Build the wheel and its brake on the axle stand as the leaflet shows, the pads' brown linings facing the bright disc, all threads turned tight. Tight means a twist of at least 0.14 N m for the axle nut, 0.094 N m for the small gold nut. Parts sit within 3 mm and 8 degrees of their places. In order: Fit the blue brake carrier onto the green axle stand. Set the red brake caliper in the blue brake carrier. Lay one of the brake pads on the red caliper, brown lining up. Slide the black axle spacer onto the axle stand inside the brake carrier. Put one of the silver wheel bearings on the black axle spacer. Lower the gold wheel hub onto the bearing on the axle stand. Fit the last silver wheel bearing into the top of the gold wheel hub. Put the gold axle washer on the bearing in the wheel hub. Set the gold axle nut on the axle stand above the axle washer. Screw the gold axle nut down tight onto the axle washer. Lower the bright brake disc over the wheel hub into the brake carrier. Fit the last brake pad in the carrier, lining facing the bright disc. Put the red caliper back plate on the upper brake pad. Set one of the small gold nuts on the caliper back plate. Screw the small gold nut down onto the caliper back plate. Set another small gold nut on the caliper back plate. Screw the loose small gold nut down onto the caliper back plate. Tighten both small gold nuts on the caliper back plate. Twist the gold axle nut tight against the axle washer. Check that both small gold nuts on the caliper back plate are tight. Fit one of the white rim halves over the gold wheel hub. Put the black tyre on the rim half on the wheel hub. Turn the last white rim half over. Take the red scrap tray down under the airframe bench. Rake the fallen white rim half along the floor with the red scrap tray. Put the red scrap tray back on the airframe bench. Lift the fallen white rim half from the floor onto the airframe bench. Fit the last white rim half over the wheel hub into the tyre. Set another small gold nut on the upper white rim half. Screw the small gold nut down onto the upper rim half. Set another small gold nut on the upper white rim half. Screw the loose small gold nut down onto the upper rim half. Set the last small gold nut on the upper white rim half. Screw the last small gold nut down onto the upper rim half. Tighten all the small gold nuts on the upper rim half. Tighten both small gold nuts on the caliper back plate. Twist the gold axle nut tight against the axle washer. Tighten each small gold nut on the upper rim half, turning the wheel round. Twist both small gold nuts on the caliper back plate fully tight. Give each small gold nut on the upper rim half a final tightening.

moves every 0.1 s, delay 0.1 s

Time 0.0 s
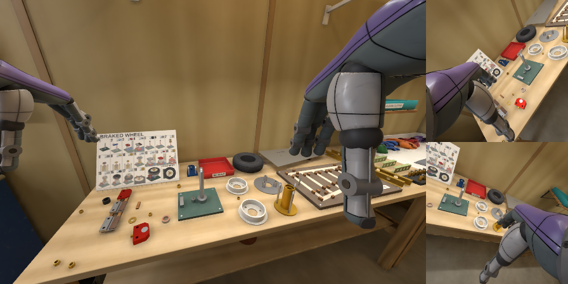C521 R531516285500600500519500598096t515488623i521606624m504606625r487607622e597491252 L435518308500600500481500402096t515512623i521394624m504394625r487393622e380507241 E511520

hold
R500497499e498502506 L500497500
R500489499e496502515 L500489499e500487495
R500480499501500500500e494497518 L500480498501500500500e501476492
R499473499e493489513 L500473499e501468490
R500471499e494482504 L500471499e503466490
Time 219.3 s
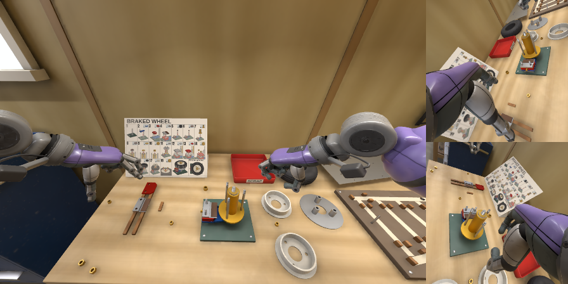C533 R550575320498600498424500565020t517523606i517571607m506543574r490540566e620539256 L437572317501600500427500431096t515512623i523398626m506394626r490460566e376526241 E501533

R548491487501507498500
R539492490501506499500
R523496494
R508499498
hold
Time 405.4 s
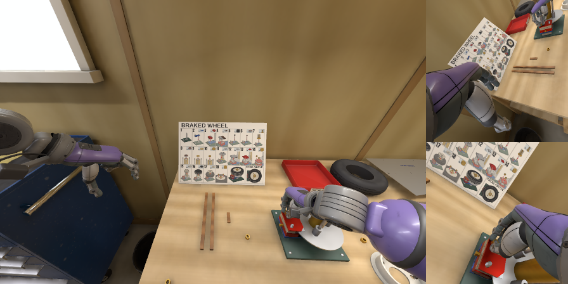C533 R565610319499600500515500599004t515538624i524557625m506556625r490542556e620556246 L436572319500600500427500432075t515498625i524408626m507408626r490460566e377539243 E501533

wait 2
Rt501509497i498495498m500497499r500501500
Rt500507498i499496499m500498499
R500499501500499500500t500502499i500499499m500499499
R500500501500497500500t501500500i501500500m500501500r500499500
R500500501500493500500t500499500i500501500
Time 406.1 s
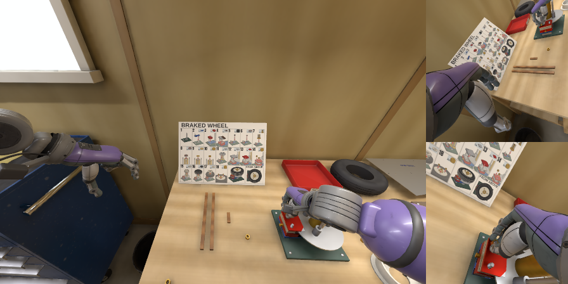C533 R565610320499600501521500598005t514537624i524557626m506556625r490543556e619558247 L436572319500600500427500432075t515498625i524408626m507408626r490460566e377539243 E501533

R501500500500488500500t500499500i500502500m500502500
R501501500500472500500t500499500i500503500m500503500
R500502500499457499500t500497499i500505500m500505500r500500502
R501500500500452500500t500496499i499504500m500505500r500499505
R502500500500456500500t500496500m501503500r500498507
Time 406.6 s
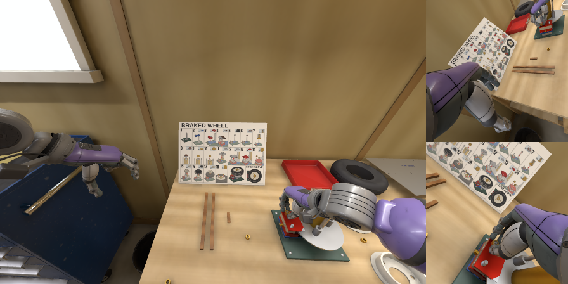C533 R565610320500600500482500598012t515534624i525560625m506560625r490542556e622551243 L436572319500600500427500432075t515498625i524408626m507408626r490460566e377539243 E501533

R502500500500459500500r500498506
R501500501500459500500t500500501r500499505e498497510
R500500501500459501500t500501500r500500503
R500500501501457501500
R499500500500451501500
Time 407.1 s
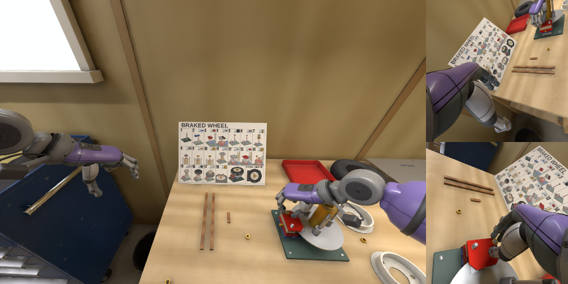C533 R565610320500600500419500559018t515530625i524563625m507563625r490540565e622548245 L436572319500600500427500432075t515498625i524408626m507408626r490460566e377539243 E501533

R499499500500445500500
R499499501500443500500
R499500501501442500500e471509545
R499501500500442499500
R500500500500443498500e469497542
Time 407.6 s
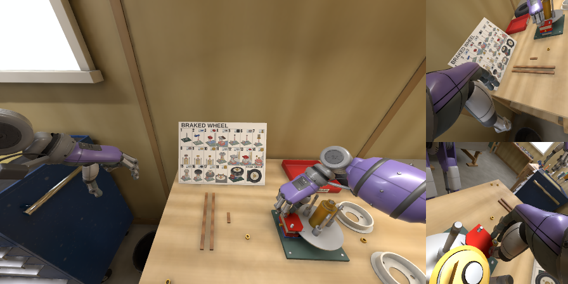C533 R565610320498600501405499468017t515531624i524563625m507563625r490540565e612556263 L436572319500600500427500432075t515498625i524408626m507408626r490460566e377539243 E501533

R500500500500443498500
R500499501500451499500e475493529
R500500501500472499500
hold
hold
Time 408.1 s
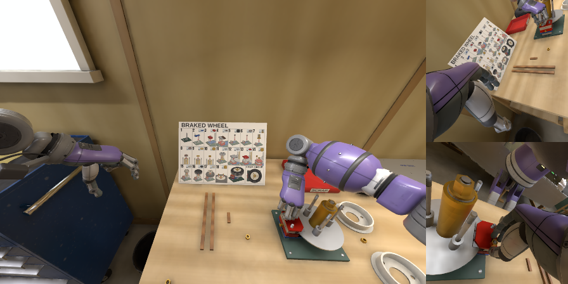C533 R565610321498600500461500408017t515531624i524563625m507563625r490540565e599554279 L436572319500600500427500432075t515498625i524408626m507408626r490460566e377539243 E501533

hold
R499500500500501499500t500504500i500496500m500496500
R499500500500503500500i500495500m500495500e502495500
R500500500500504500500t500504500i500495500m500495500e504493499
R501500500500505500500t500504500i500499500m500495500e504494498
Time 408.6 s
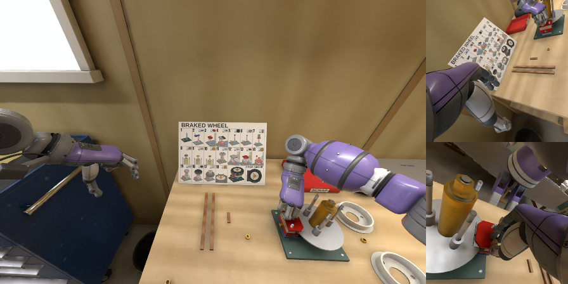C533 R565610321499600500460500408011t515534624i524560626m507560625r490540565e599553279 L436572319500600500427500432075t515498625i524408626m507408626r490460566e377539243 E501533

R501501500500508500500t500504500m500495500e505498496
R501500500500514500500t501502499i499497499m500499499
R501501499500530500500t501506497i499494498m499497497r500500499
R501500499500546500500t502511496i499492498m499495497r500500497
R501500499500554501500t502514495i499492497m499494497
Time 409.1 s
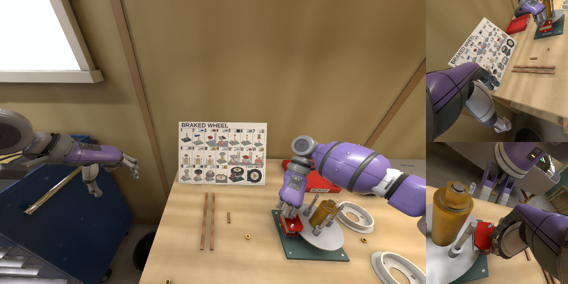C533 R565610320500600501438500421007t515536624i524559625m506557625r490540565e604552276 L436572318500600500427500432075t515498625i524408626m507408626r490460566e377538243 E501533

R501500499500557501500r500500497
R501500499500557501500t503513496m500495498r500500497
R501499499500555501500i498493498
R500499499500553501500t504512496r500500497
R500500499500551501500e517482468
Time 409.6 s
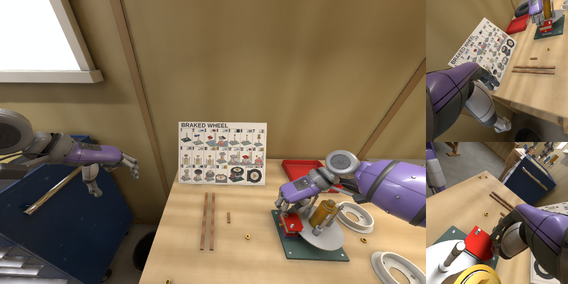C533 R565610320500600500400500508005t513537623i524558625m506556624r490540560e618550255 L436572319500600500427500432075t515498625i524408626m507408626r490460566e377538243 E501533

R500500499500546501500i498491497r500501497
R499500498500542500500
R499500498500539500500
R498500499500540501500r500501499e502506490
R498500499500541501500e498517493
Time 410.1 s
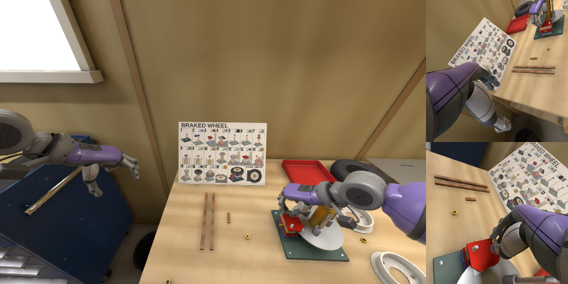C533 R565610320500600500436500577005t514537624i524558626m506556624r490541557e624544244 L436572319500600500427500432075t515498625i524408626m507408626r490460566e377539243 E501533

R498500499500542500500e494525499
R498500500500548499500m500496498r500501499
R498499501501549500500
R499499501501533500500
hold
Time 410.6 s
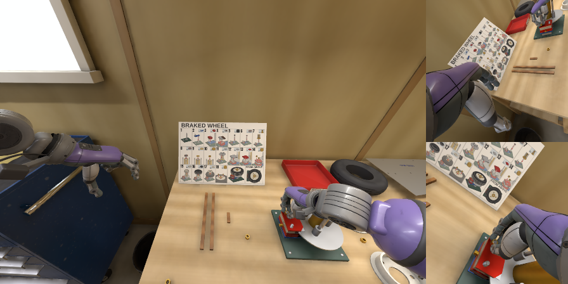C533 R565610320499600500511500599005t514536624i524557625m506556624r490543555e620556245 L436572319500600500427500432075t515498625i524408626m507408626r490460566e377539243 E501533

R499499501500502499500
hold
hold
R499499501500498500500t503509497i499495498m500498499
R499500501500497500500t501503500i500499500m500499500
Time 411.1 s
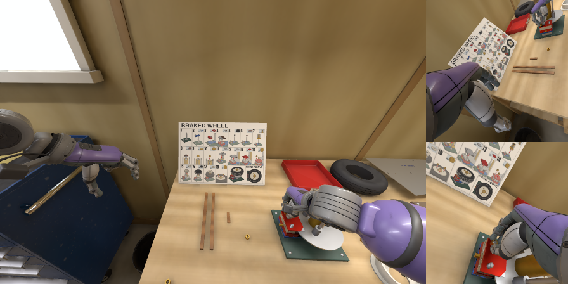C533 R565610320499600501522500598005t514536624i524557625m506556624r490543555e618558247 L436572319500600500427500432075t515498625i524408626m507408626r490460566e377539243 E501533

R499500501500494500500t500499500i500501500m500501500
R499500501500488500500t500499500i500502500m500502500
R500500500499471499500t500499500i500502500m500502500
R501501499499456499500t501499500i500503500m500502500
R501500500500452500500t501498500i500503500m500503500
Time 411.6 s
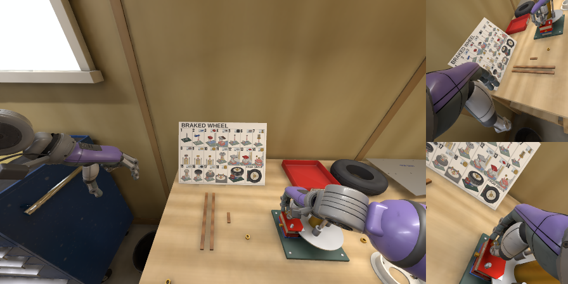C533 R565610320500600500500500600010t513534624i524559625m506558625r490543555e621555244 L436572319500600500427500432075t515498625i524408626m507408626r490460566e377539243 E501533

R501500500501456501500
R501500501501459501500
R502500501500460500500
R501500501500459500500i500501500m500501500r500499502e495503515
R500500501500457500500r500499504
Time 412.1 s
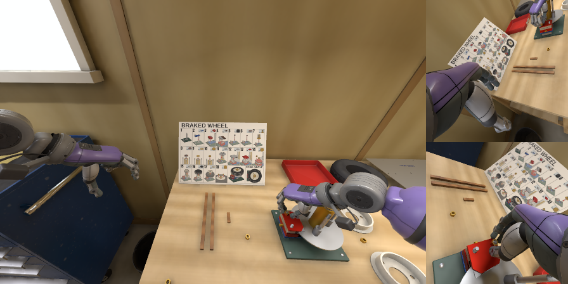C533 R565610320500600500429500570015t514532624i524562625m506561625r490543555e623549243 L436572319500600500427500432075t515498625i524408626m507408626r490460566e377539243 E501533

R500500501500451500500
R499500500500446500500r500499505
R499500500500443500500m500501500r500499504
R499500501500442500500r500499503e471509545
R499500501500443499500t501499500r500500502
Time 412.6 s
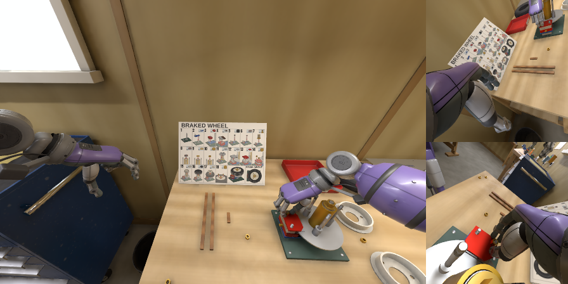C533 R565610320499600501401499489016t514532624i524564626m506562625r490541562e614556259 L436572319500600500427500432075t515498625i524408626m507408626r490460566e377539243 E501533

R500500500501444499500i500496499e470497540
R501500499500442499500r500500501
R504500499500451498500i500491498e477489529
R506501498499472498500i500489497e489490515
R510501498i501487497
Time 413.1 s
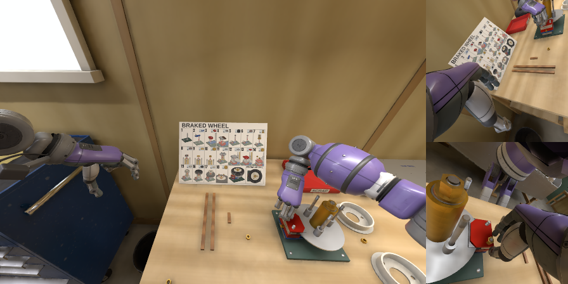C533 R563610321497600501455500411020t515531624i521570627m506562625r490541564e600554278 L436572319500600500427500432075t515498625i524408626m507408626r490460566e378539243 E501533

Ri502486497
Ri503485496
R512502498500500497500t500503500i504489498m500497501r500500502
R516502498500501497500t500504500
R519502498500503497500i504490498m500496500
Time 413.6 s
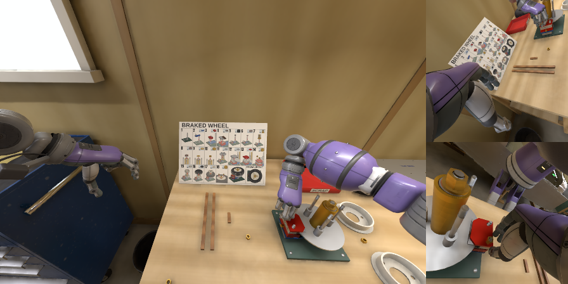C533 R563610321497600500461499408019t515532624i520570627m506562625r490541564e599553280 L436572319500600500427500432075t515498625i524408626m507408626r490460566e378539243 E501533

R519502498499504497500t500503500i504489498m500494499
R517503497499505497500t500503500m500495500
R516503496499508497500t500503500m500495500
R515503496499517496500t500503500m500495500
R515503496499533496500t500503500
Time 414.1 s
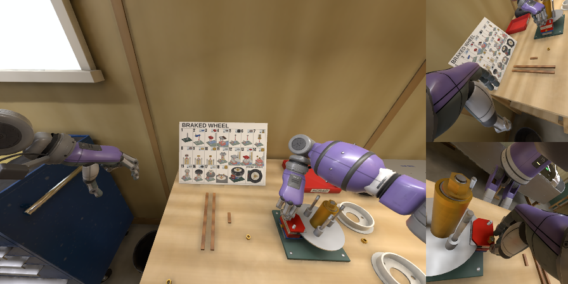C533 R565610322496600501451499413012t515537624i519573627m506555625r490541566e601553278 L436572319500600500427500432075t515498625i524408626m507408626r490460566e378539243 E501533

R513503496499547497500t500503500i504491498e530498468
R511502496499553498500t500503500e533495461
R508502496499555499500t500503500e532493457
R505501497499555500500t500501499i500490498m500499499e529490455
R502501498500555500500t500506497i499491498m500496498r500500498e526487456
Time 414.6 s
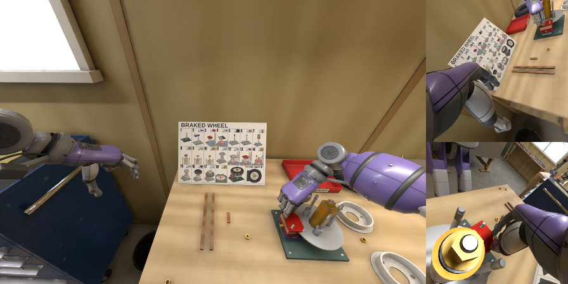C533 R567610321500600501403500474004t515541624i524569626m506551625r490541566e614552262 L436572319500600500427500432075t515498625i524408626m507408626r490460566e377538243 E501533

R501501499500554500500t501511495i498489497m500494497r500500497
R501501499500551501500t501512495i498489497m500493497r500500497
R502500499501547501500t501510496r500500497
R501500500501542500500r500500497
R501500500501540500500r500500497
